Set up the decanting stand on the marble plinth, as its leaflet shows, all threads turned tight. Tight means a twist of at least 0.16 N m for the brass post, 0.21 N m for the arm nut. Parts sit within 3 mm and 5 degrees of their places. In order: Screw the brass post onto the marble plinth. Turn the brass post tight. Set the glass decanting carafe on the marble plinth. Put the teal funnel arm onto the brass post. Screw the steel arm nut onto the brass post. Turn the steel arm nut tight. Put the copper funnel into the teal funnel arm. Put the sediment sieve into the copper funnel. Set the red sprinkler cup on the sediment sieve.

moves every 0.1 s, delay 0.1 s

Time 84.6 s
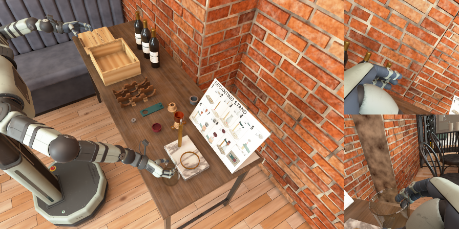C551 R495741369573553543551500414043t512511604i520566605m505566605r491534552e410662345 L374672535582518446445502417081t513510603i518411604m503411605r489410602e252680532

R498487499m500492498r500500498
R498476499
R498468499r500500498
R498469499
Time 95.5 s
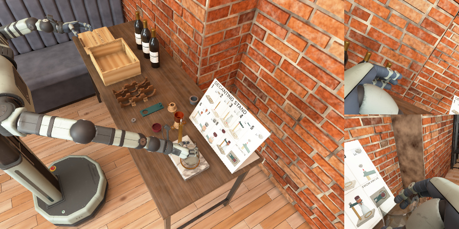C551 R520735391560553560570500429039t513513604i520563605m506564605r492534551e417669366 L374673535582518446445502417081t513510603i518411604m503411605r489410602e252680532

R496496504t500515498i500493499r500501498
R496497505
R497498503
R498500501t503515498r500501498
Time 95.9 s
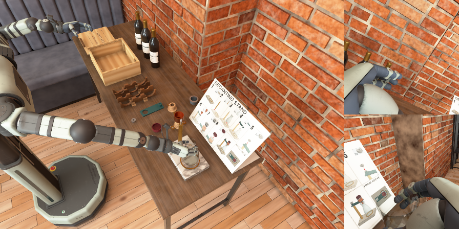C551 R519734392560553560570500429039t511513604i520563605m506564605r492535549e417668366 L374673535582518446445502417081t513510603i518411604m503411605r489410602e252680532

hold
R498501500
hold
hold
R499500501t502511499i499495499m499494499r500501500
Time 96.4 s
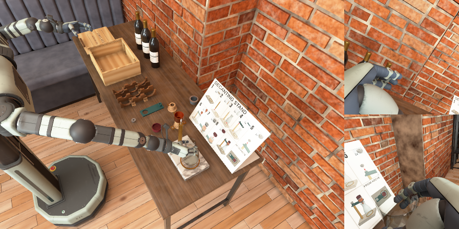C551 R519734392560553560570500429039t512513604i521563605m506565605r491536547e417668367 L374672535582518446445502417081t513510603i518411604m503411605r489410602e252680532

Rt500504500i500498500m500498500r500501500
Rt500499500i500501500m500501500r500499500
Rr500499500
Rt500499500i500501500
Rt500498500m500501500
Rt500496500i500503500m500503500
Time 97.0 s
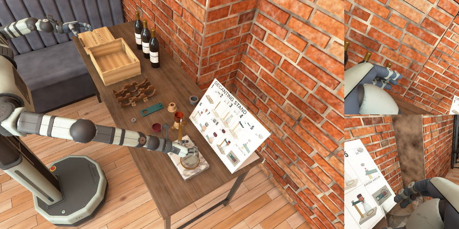C551 R519735393560553560571500429041t512512604i521564605m506566605r492535547e417669367 L374673535582518446445501417081t513510603i518411604m503411605r489410602e252680532

Rt500494500i500508500m500507500r500499502
Rt500491500i499511500m499511499r500499504
Rt500490500i499512500m499511500r500498505
Rt500491500i499510500m500509500r500499505
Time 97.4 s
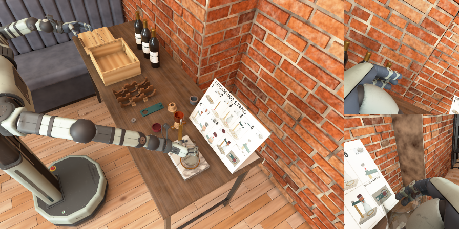C551 R519735393560553560570500429058t512504605i520574606m506575605r492534550e417669367 L374672535582518446445502417081t513510603i518411604m503411605r489410602e252680532

Rm500505500r500500504
Rr500501503
hold
Rr500500501
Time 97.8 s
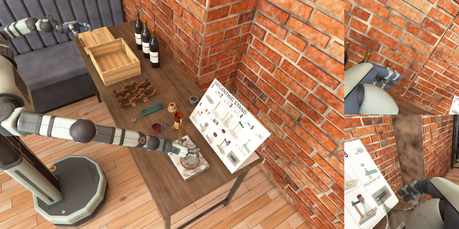C551 R519735393560553560570500429072t512497605i520582606m505582605r492534554e417669367 L374672535582518446445502417081t513510603i518411604m503411605r489410602e252680532

R498499499
hold
R496496496
R492493492
R486488485
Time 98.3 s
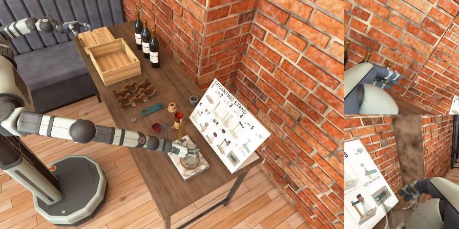C551 R518734392560553560570500429073t512497605i520582606m505582605r492534555e417666364 L374673535582518446445501417081t513510603i518411604m503411605r489410602e252680532

R480484479
R477481477
R477482477
R483486483
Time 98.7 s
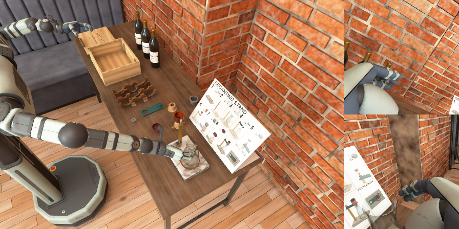C551 R512728385560553560570500429073t512497605i520582606m505582605r492534555e414659355 L374672535582518446445502417081t513510603i518411604m503411605r489410602e252680532

R489492490
R495496496
hold
hold
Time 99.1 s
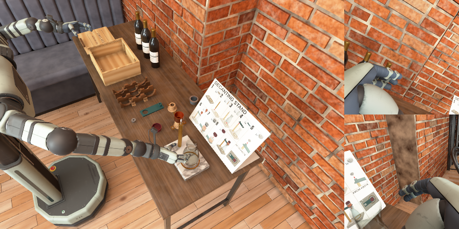C551 R507724380560553560570500429073t512497605i520582606m505582605r492534555e410655348 L374672535582518446445502417081t513510603i518411604m503411605r489410602e252680532

hold
R502502502502500500500t501501500i500499500m500498500
R508506505504500499500t501505500i500496500m500495500
R515512511506500498500
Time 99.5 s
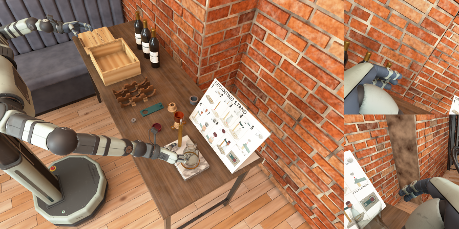C551 R507725380560552560570501429072t512497605i520582606m505582605r492534555e411655348 L374672535582518446445502417081t513510603i518411604m503411605r489410602e252680532

R520516516507500498500i500496500
R519516518505500498500t500504500i500499500m500497500
R515512516t500501500m500499500
R510507512i500499500
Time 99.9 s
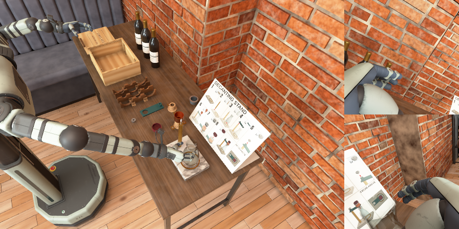C551 R515731386561546564571505429062t513502605i520577606m505577605r492534555e415664357 L374673535582518446445501417081t513510603i518411604m503411605r489410602e252680532

R506504508500500500500i500499500
hold
R500500501
hold
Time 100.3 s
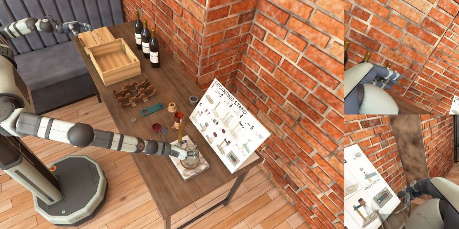C551 R519734390561546564571505429061t513503605i520576606m505576605r492534555e417669363 L374672535582518446445502417081t513510603i518411604m503411605r489410602e252680532

hold
Rt500501500m500498500
Rt500504500i500496500m500495500
Rm500495500
Rt500504500i500496500m500495500
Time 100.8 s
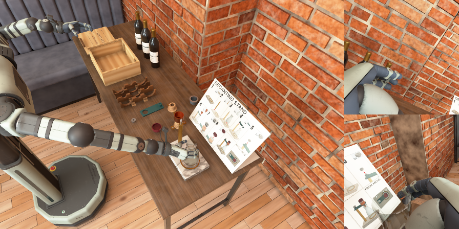C551 R519733390561546564571505429056t513505605i519574606m505573605r492534555e417669363 L374673535582518446445502417081t513510603i518411604m503411605r489410602e252680532

Rt500504500i500496500m500495500
Rt499504500i500496500m500495500
Rt499504500i500496500m500498500
Rt500504500i500496500m500501500
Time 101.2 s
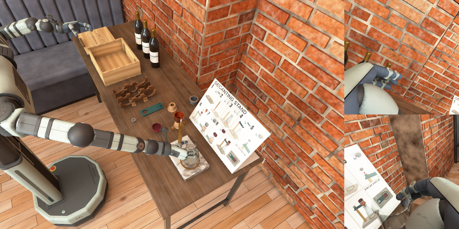C551 R519733390561546564571505429048t513509605i519570606m505569605r492534555e417669363 L374672535582518446445502417081t513510603i518411604m503411605r489410602e252680532

Rt500499500i500495500
Rt500500499i501500500m500499500
Rt500506500i500498500m500496500
Rt501513499i500496499m500494499r500500498
Rt501515499i499493499m500493499
Rr500500497
Rt500514498i499491499m500491498
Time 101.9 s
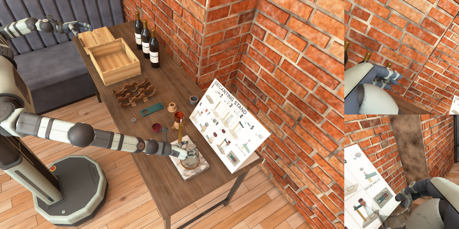C551 R519734390561546564571505429043t513512605i520567605m505568605r492534553e417669363 L374673535582518446445502417081t513510603i518411604m503411605r489410602e252680532

Rr500500498
Rr500500498
R499497499i500492499r500500498
R499495500
R499494501498500500500t501515498r500501498
R500493503495500501500
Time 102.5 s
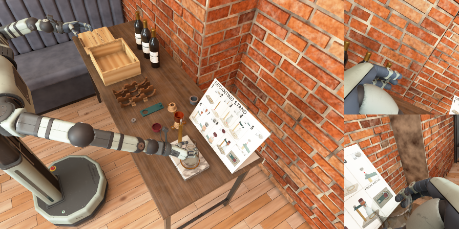C551 R519733390561546564571505429043t512511605i520566605m505567605r492534550e417669363 L374673535582518446445502417081t513510603i518411604m503411605r489410602e252680532

R500494505494500502500
R500495506494500501500t503515498r500501498
R499496504496500501500
hold
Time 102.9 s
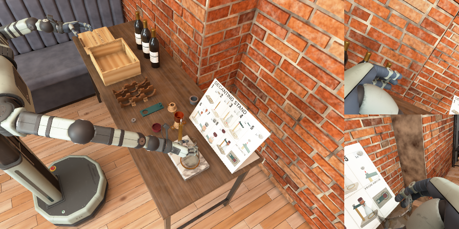C551 R519732392560553560571500429043t512511605i520566605m505567605r492535548e417666366 L374673535582518446445502417081t513510603i518411604m503411605r489410602e252680532

hold
hold
R499498499
R501499500500500503500
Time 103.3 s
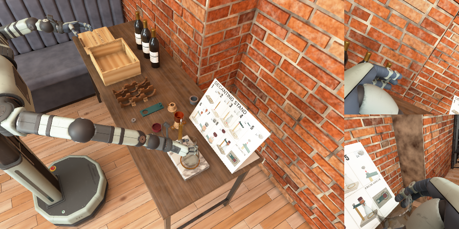C551 R519732392560553560571500429043t512511605i520566605m505567605r492536547e417666366 L374672535582518446445502417081t513510603i518411604m503411605r489410602e252680532

R501501501
R500502501500500502500
R499503500
R499503500
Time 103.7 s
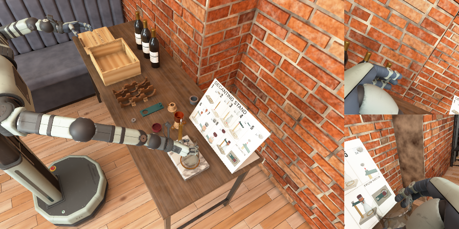C551 R520733392558555560571503429043t512511605i520566605m505567605r492536547e417667367 L374673535582518446445501417081t513510603i518411604m503411605r489410602e252680532

R498504499
R498503499
R498503499
R498502500
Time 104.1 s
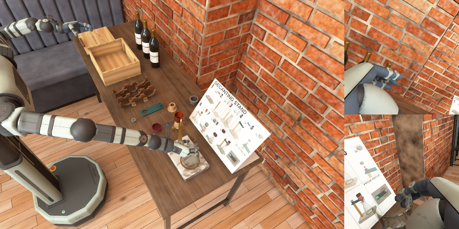C551 R520735392558555560571503429043t513511605i520566605m506567605r492536547e418669368 L374672535582518446445502417081t513510603i518411604m503411605r489410602e252680532

R498498500
hold
hold
hold
